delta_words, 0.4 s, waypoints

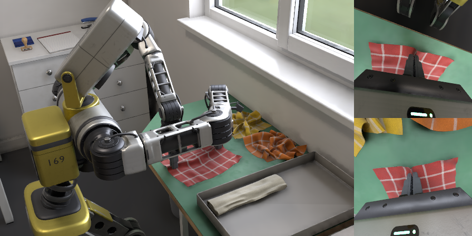R 106 855 1261, 0 100 0, 58 0 -81, 3. L -53 853 1151, 0 100 0, -52 0 85, 2. Base. Camera 875, -3 50 86, 100 5 0

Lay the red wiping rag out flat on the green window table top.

R up 22 tipaway 0 close 3 L up 22 away 1 tipaway 0 close 2 B499500500
